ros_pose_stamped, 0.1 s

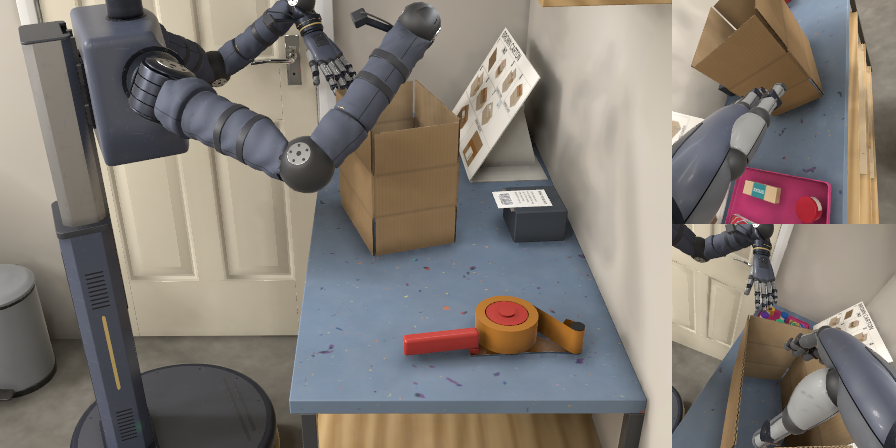R 485 -273 351, -18 28 -94, 44 88 18, 96, tips 15 -12 123, 21 105 124, 4 106 126, -13 107 122, -28 103 103. L 506 149 210, 2 2 -100, -17 98 2, 30, tips 57 -103 74, 27 -143 97, 4 -153 102, -18 -145 97, -39 -123 85. Base. Camera -130 -1658 889, 30 82 -49, 93 -36 -4
right_pose: {position: {x: 0.4846, y: -0.2733, z: 0.3514}, orientation: {x: -0.213, y: -0.962, z: -0.119, w: 0.121}}
right_gripper: {position: 0.0960}
right_thumb: {thumb_x: 0.0152, thumb_y: -0.0124, thumb_z: 0.1229}
right_index: {index_x: 0.0212, index_y: 0.1051, index_z: 0.1245}
right_middle: {middle_x: 0.0045, middle_y: 0.1056, middle_z: 0.1256}
right_ring: {ring_x: -0.0125, ring_y: 0.1067, ring_z: 0.1219}
right_little: {little_x: -0.0281, little_y: 0.1034, little_z: 0.1028}
left_pose: {position: {x: 0.5061, y: 0.1490, z: 0.2098}, orientation: {x: -0.086, y: 0.996, z: 0.012, w: 0.009}}
left_gripper: {position: 0.0296}
left_thumb: {thumb_x: 0.0569, thumb_y: -0.1035, thumb_z: 0.0745}
left_index: {index_x: 0.0270, index_y: -0.1432, index_z: 0.0966}
left_middle: {middle_x: 0.0044, middle_y: -0.1530, middle_z: 0.1020}
left_ring: {ring_x: -0.0177, ring_y: -0.1448, ring_z: 0.0973}
left_little: {little_x: -0.0395, little_y: -0.1231, little_z: 0.0848}
base: {forward: 0.0000, left: 0.0000, turn_left: 0.000}

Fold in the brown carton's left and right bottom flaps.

right_pose: {position: {x: 0.4842, y: -0.2966, z: 0.3222}, orientation: {x: -0.106, y: -0.981, z: -0.140, w: 0.082}}
right_thumb: {thumb_x: 0.0147, thumb_y: -0.0122, thumb_z: 0.1224}
right_index: {index_x: 0.0213, index_y: 0.1061, index_z: 0.1244}
right_middle: {middle_x: 0.0045, middle_y: 0.1058, middle_z: 0.1256}
right_ring: {ring_x: -0.0125, ring_y: 0.1066, ring_z: 0.1220}
right_little: {little_x: -0.0283, little_y: 0.1047, little_z: 0.1024}
left_pose: {position: {x: 0.5090, y: 0.1133, z: 0.2386}, orientation: {x: -0.038, y: 0.999, z: 0.029, w: 0.004}}
left_gripper: {position: 0.0293}
left_thumb: {thumb_x: 0.0537, thumb_y: -0.1045, thumb_z: 0.0745}
left_index: {index_x: 0.0270, index_y: -0.1435, index_z: 0.0962}
left_middle: {middle_x: 0.0044, middle_y: -0.1528, middle_z: 0.1021}
left_ring: {ring_x: -0.0178, ring_y: -0.1449, ring_z: 0.0973}
base: {forward: -0.0002, left: 0.0000, turn_left: 0.000}
